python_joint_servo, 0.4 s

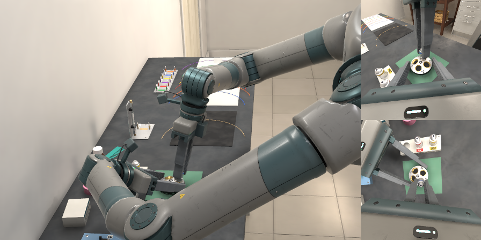R joints 61 23 -72 117 -123 96 87, 540 -14 898, 20 16 -97, -3 -99 -17, 22. L joints 58 29 -73 78 -59 71 -84, 564 6 874, -39 -75 -53, -89 45 0, 75. Torso joints 741. Base. Camera 85 1085 1650, 33 -83 -45, -94 -34 -7
right.servo_j([1.062, 0.401, -1.252, 2.035, -2.151, 1.682, 1.511])
right.gripper.move(0.022)
left.servo_j([1.017, 0.508, -1.271, 1.365, -1.037, 1.243, -1.465])
left.gripper.move(0.075)
torso.move(0.741)
base.move(0.000, 0.000, 0.000)

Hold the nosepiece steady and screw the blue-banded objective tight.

right.servo_j([0.890, 0.324, -1.034, 2.032, -2.271, 1.862, 2.464])
right.gripper.move(0.017)
left.servo_j([1.016, 0.508, -1.271, 1.365, -1.037, 1.246, -1.470])
left.gripper.move(0.067)
